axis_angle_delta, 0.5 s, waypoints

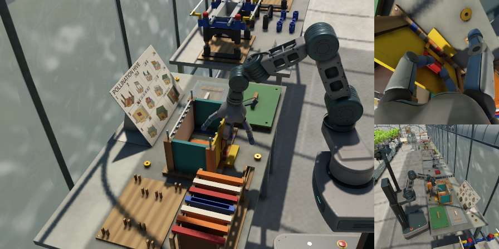R 475 -193 104, 15 -3 -99, 27 96 2, 21, tips 0 -20 156, 98 0 156, 0 20 157, -98 0 156. Base. Camera 485 931 1061, 10 -77 -62, -99 -7 -7

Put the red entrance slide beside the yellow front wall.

position: 0.2 -0.2 0.0; rotation: 0.90 0.43 0.01 2.6; gripper: 0.6; thumb: 0.0 2.7 -1.6; index: 0.0 0.0 0.0; middle: 0.0 -4.2 -3.3; ring: 0.0 0.0 0.0
